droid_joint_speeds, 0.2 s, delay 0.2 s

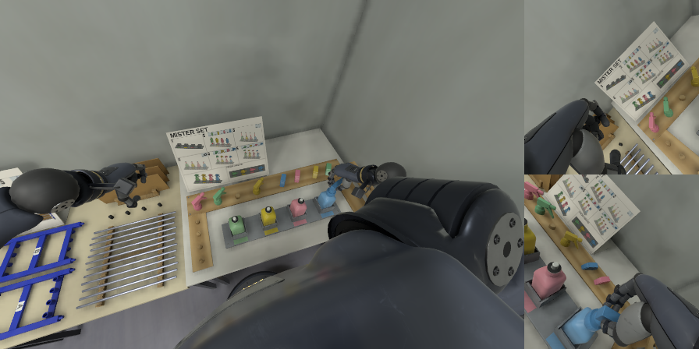R joints -48 32 38 116 63 -49 -25, 278 -474 189, 2 0 -100, 100 8 2, 12, tips 15 31 124, 23 58 126, 5 59 125, -10 42 56, -22 42 51. L joints 80 51 -90 121 52 -60 50, 499 120 361, 0 0 -100, -88 48 0, 24, tips 16 -20 106, 17 -74 107, 6 -44 74, -10 -40 66, -21 -39 59. Torso joints 919. Base. Head -31 56. Camera 111 -37 818, 48 -29 -83, -52 -85 0

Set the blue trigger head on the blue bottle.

[0.19, -0.36, 0.01, 0.18, -0.72, -0.18, 0.70, 1.00, 0.000, 0.000, 0.000, 0.000, 0.000, 0.000, 0.000, 0.000, 0.000, 0.000, 0.000, 0.000, 0.000, 0.000, 0.000, 0.00, 0.00, 0.00, 0.00, 0.00, 0.00, 0.00, 0.75, 0.000, 0.000, 0.000, 0.000, 0.000, 0.000, 0.000, 0.000, 0.000, 0.000, 0.000, 0.000, 0.000, 0.000, 0.000, 0.000, 0.000, 0.000, 0.00, 0.00, 0.00]
